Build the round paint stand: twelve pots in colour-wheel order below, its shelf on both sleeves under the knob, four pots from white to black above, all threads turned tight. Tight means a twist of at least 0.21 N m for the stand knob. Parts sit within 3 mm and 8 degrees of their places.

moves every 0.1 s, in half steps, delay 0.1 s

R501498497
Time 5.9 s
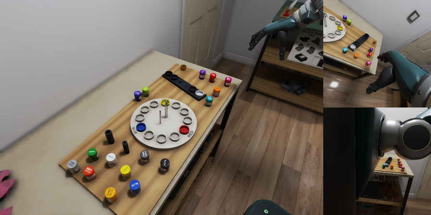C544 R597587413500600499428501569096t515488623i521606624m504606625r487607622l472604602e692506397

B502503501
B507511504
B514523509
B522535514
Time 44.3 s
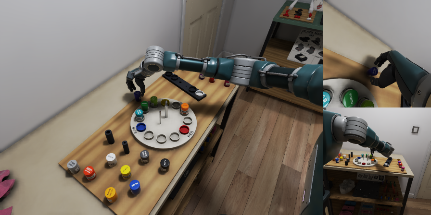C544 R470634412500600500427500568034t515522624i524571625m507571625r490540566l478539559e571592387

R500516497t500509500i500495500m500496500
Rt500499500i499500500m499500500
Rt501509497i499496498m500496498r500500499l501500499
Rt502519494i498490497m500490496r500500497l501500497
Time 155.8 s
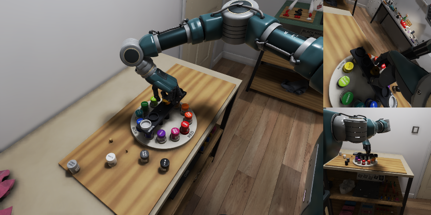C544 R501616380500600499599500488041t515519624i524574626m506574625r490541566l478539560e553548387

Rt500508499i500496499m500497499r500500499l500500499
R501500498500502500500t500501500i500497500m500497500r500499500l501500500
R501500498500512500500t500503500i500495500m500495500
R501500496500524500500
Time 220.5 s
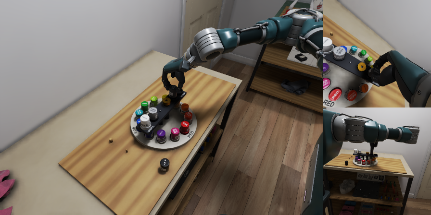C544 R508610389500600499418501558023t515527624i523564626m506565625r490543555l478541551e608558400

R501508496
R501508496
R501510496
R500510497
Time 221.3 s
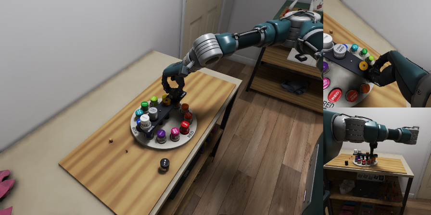C544 R508614389500600500418500558023t515527624i523564626m506565625r490543555l478541551e608560400

Rt502521493i499488496m500491496
Rt503524492i498486495m500489496
Rt502522493i498488496m500491496
Rt501509498i499495499m500496499
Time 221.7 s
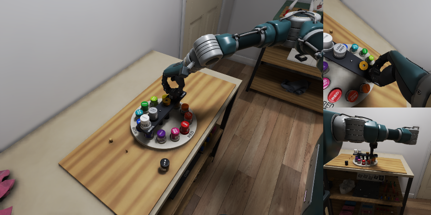C544 R508614389500600500418500558023t515527624i524563626m507564625r490543555l478541551e608560400

Rt500499500i500501500m500501500
Rt500499500i500501500
Rt500498500i499502500m500502500
R500496497t500498500i499502500m500502500
R500488497t500496500i499505500m500505500r500500501
R500474497t500491500i500512499m500510500r500499502l501498503
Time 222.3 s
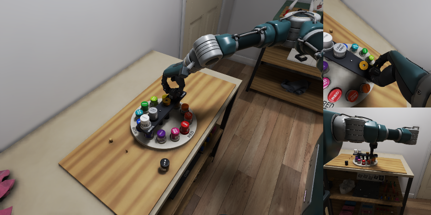C544 R508614389500600500418500558029t515523624i523567626m507568625r490543555l478541551e608560400

R501464496i500512499m500510500r500498506l500498505
R499462477i500507500r500499504l500499504
R494464454500498500500i500502500r500498506l500500502
R489476423r500499505l501500502
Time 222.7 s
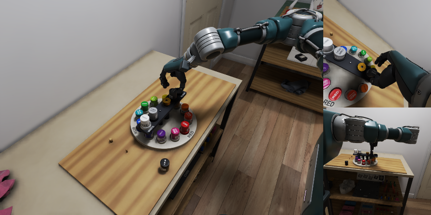C544 R508607386500600500418500558048t515515624i523579626m507578625r490542561l478540555e606558400

R486490403500498500500e450498503
R486500393500498500500r500500502l500500502e437500501
R486504391500496500500r500500501l500500502e430504498
R486506391500496500500e420508494
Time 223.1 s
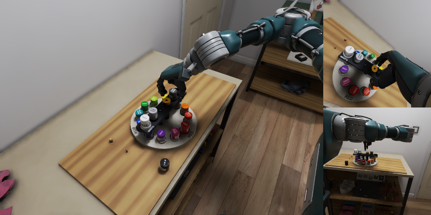C544 R505605367500600500417500556049t515515624i523578625m507578625r490540565l478539557e593558400

R486506393500496500500l500500502e414504489
R486508393
R486506393500496500500l501500501
R488518395
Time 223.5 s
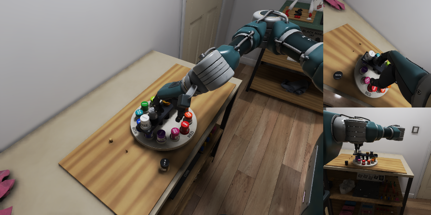C544 R502607346500600500416500554049t515515624i523578625m507578625r490540566l478539559e573559396

R489536400
R491556421500498500500
R493572445
R500574470e483540483
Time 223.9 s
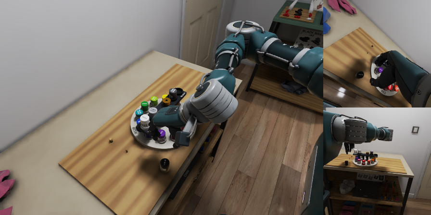C544 R500615328500600500415500553049t515515624i523578625m507578625r490540566l479539560e557568389

R501564486
R501548496
R500536497
R501522498
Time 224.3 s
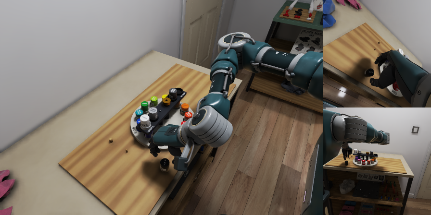C544 R500628325500600500415500552049t515515624i523578625m507578625r490540566l479539560e557573387

R500512497
R500506497
hold
hold
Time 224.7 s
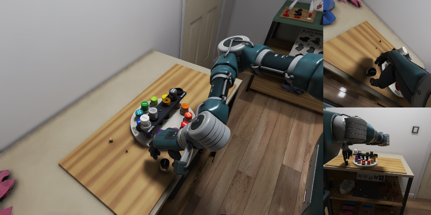C544 R500630325500600500415500553049t515515624i523578625m507578625r490540566l479539560e557574387

R500512497t500502500i500498500m500498500
R501526496498500499500t500508500i500493500m500493500
R502532497t500512500i500488500m500488500
R501526498t500511500i500488500m500488500
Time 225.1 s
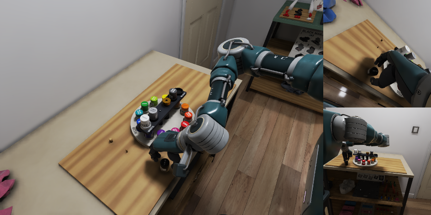C544 R500634325501600499415501552036t515521624i523572625m507572625r490540566l479539560e558577387

R500514497t500510500i500489500m500489500
Rt500502500i500497500m500498500
R502502497t501509498i500496499m499496498r500500499l500500499
Rt502520494i499492497m499492496r500500497l500500497
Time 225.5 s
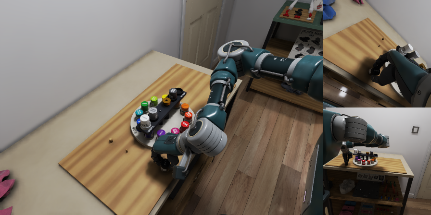C544 R500636325500600499415501553025t515526625i524565626m506566626r490540566l479539559e558578386

R501500498t503528490i498487495m499487494
R501490498503498500500t503526490r500500497l501500497e496486502
R500476497t503527490i498485495m500485494r500500497l501501498
R500456497l501501498
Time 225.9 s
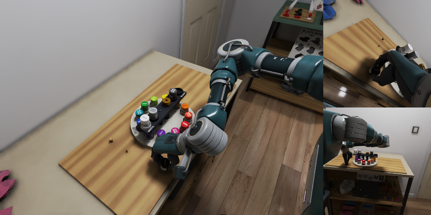C544 R500634325500600500414500552023t515528624i524565625m506565625r490540562l479540556e557576387

R500440500r500500497l500500498
R504422515
R507414528500502500500r500501497l500500498e524442528
R512418551500504500500
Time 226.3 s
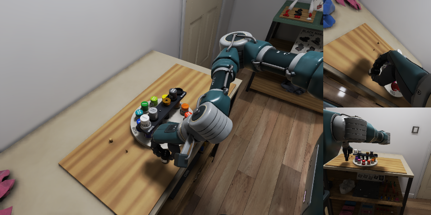C544 R500620328500600500415500552023t515528624i525564625m507565625r490540559l479540554e559568390

R515432571500506500500
R519450586500508500500r499501498l500501498
R520462591500510500500
R520470594500512500500
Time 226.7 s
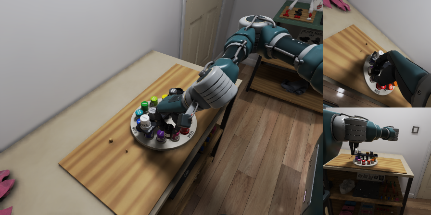C544 R504608345500600500418500557023t515528624i525564625m507565625r490542556l478541551e576560397

R519472596500512500500r500502499l500501499e592474520
R521474597501512498500
R521472597501512498500
R521472597500512500500
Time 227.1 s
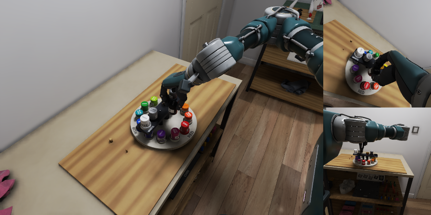C544 R508603366501600500423501564023t515528624i525564625m507565625r490543556l478542550e594556401

R519474596502512501500
R521478597502510501500
R522482595500510500500
R521500590500508500500e554496495
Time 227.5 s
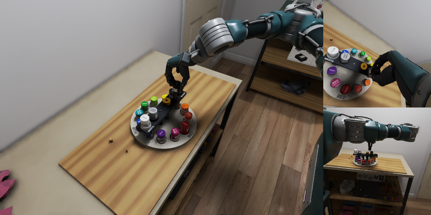C544 R512598386500600499428501569023t515528624i525564625m507565625r490543556l478542550e608555400

R516520576503506500500
R509538549503504500500
R505546521t504528490
R502542504
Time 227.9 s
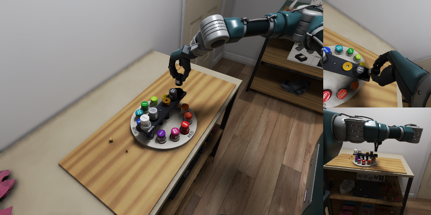C544 R514605398501600500430501571022t515528624i525564625m507565625r490543556l478542550e613556400

R501530498
R501518496
R500512497
hold
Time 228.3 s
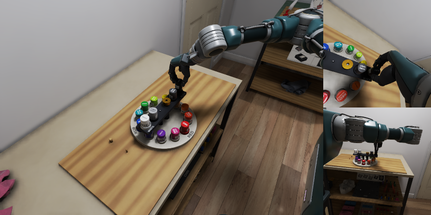C544 R515610398501600500430500571023t515528624i525564625m507565625r490543556l478542550e613558399

hold
R501498496
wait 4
R501500496499500502500
R501504496
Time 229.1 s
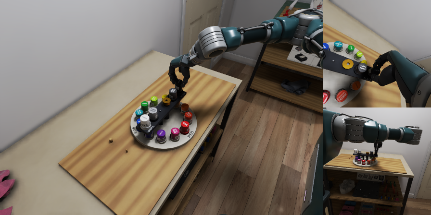C544 R514610398500600500430500571023t515528624i525564625m507565625r490543556l478542550e613558399

R501508496
R500512497
R500512497
R500510497
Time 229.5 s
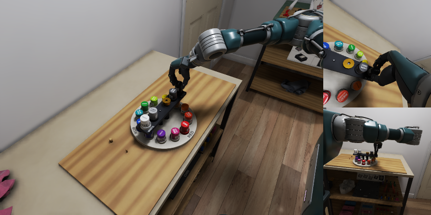C544 R514613398500600499430500571023t515528624i525564625m507565625r490543556l478542550e613559399

R501510496
hold
hold
hold
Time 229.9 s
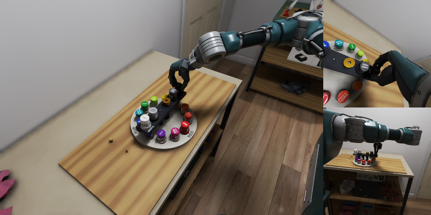C544 R514614398500600499430500571023t515527624i525565625m507565625r490543556l478542550e613560399

Rt502517495i498491497m499491497
R501500498501498498500t500503500i500498500m500498500
Rt500499500i500501500m500501500
Rt500499500i500501500m500501500
R501494496t500499500i500502500m500502500
R501486496t500498500i500503500m500503500
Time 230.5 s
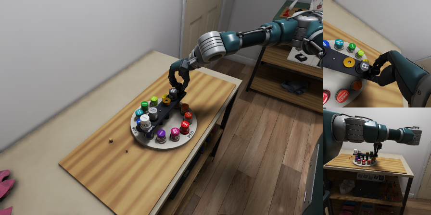C544 R515614398501600500429501571027t515525625i525567625m507567626r490543556l478542550e613559399

R500472497t500493500i500508500m500508500r500498502l500499502
R502462497t500490500i499511500m500511500r500499504l500499503
R508452489m500508500r500498507l501498506
R518448479t500496500l501499503
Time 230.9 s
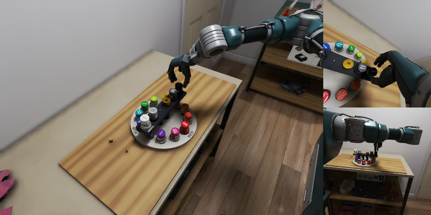C544 R515607397501600500429501571046t515516625i524577626m507577626r490542560l478541554e614558399

R532442466r500499503e525478496
R541444458r500500502l501499503e534478495
R542450456r500500502e531482491
R538462461r500500502
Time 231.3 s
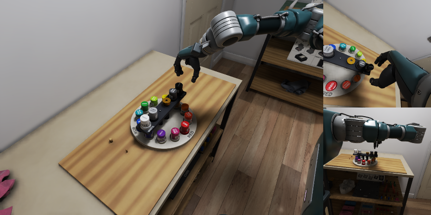C544 R523596390500600500429500571049t515515625i524578625m507578626r490541564l479539558e619554398

R528476471500500500500r500500502l500500502
R518488479
R509496487
hold
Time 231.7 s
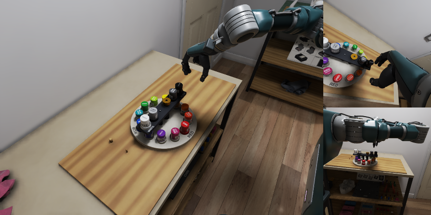C544 R527593386500600500429500571049t515515625i524578625m507578626r490541566l479539560e622553397

R501500496
hold
hold
hold
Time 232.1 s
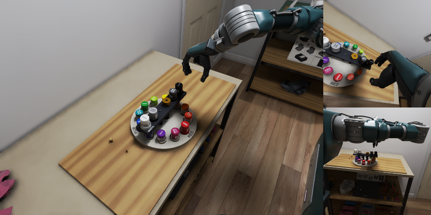C544 R527593386500600500429500571049t515515625i524578625m507578626r490541566l479539560e622553397

hold
hold
hold
hold
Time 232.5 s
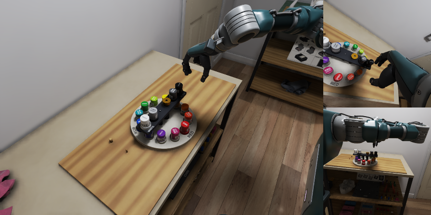C544 R527593386500600500429500571049t515515625i524578625m507578626r490541566l479539560e622553397

done
